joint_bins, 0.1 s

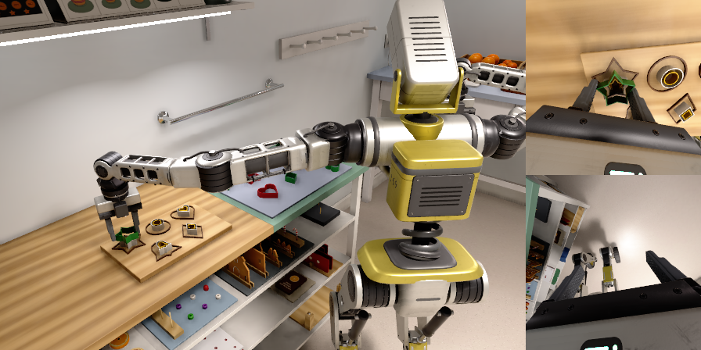R joints 113 61 -93 125 -71 97 -115, 336 -224 201, 0 0 -100, 0 -100 0, 110. L joints 102 111 -101 42 -93 87 -42, 47 782 58, 1 0 -100, 45 -89 0, 55. Torso joints 351. Base. Camera -902 410 722, 88 -2 -47, -3 -100 -3

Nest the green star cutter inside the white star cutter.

128 128 128 128 128 128 128 255 130 128 123 127 130 125 128 114 128 128 128 128
